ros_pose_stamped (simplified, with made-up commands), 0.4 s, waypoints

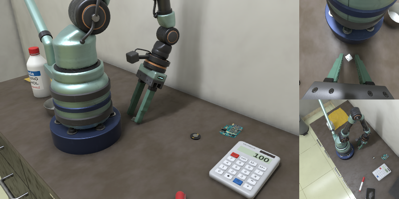R 135 -13 880, -44 4 -90, 6 100 2, 37. Camera -177 -571 1262, 48 74 -47, 83 -55 -2
pose: {position: {x: 0.1351, y: -0.0129, z: 0.8797}, orientation: {x: -0.025, y: -0.973, z: -0.016, w: 0.227}}
gripper: {position: 0.0370}

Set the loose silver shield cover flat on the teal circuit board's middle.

pose: {position: {x: 0.1347, y: -0.0128, z: 0.8731}, orientation: {x: -0.021, y: -0.975, z: -0.015, w: 0.219}}
